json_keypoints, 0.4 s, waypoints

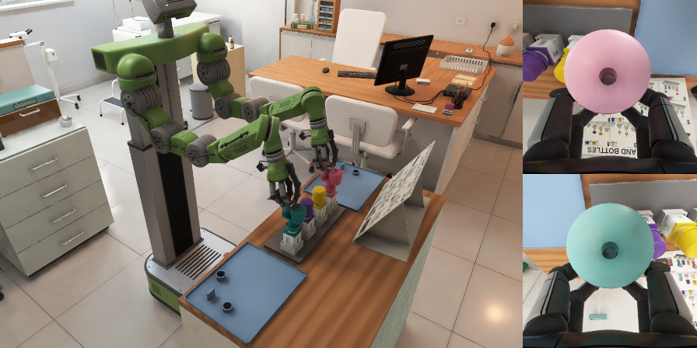R 715 -165 212, 35 0 -94, 1 100 1, 18, tips 19 -16 145, 18 18 146, -18 5 141, -18 -4 141. L 716 105 213, 36 -4 -93, 0 100 -4, 17, tips 18 14 146, 18 -19 147, -18 -4 142, -18 5 142. Base. Camera 1215 -1005 952, -49 68 -55, 81 58 -1
{"right": {"points": [673.3, -165.4, 324.3, 715.3, -183.8, 211.8, 715.6, -146.3, 212.1], "thumb": [18.5, -16.0, 145.1], "index": [18.4, 17.5, 145.7], "middle": [-18.4, 4.9, 141.0], "ring": [-18.4, -4.4, 141.1]}, "left": {"points": [672.5, 110.0, 324.4, 715.9, 124.1, 211.9, 715.8, 86.8, 213.4], "thumb": [17.9, 14.3, 145.9], "index": [18.4, -19.0, 146.8], "middle": [-18.4, -3.9, 141.7], "ring": [-18.4, 5.4, 142.0]}, "base": [0.0, 0.0, 0.000]}

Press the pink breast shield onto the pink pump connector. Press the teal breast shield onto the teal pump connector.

{"right": {"points": [673.5, -165.4, 323.9, 715.6, -182.9, 211.4, 715.9, -147.0, 211.7], "thumb": [18.5, -17.4, 145.3], "index": [18.4, 18.1, 146.3], "middle": [-18.4, 5.7, 141.9], "ring": [-18.4, -5.2, 141.8]}, "left": {"points": [672.9, 110.0, 323.9, 716.4, 123.3, 211.4, 716.3, 87.8, 212.8], "thumb": [17.9, 15.6, 145.9], "index": [18.4, -19.7, 147.4], "middle": [-18.4, -4.6, 142.4], "ring": [-18.4, 6.1, 142.7]}, "base": [0.0, -0.1, 0.000]}
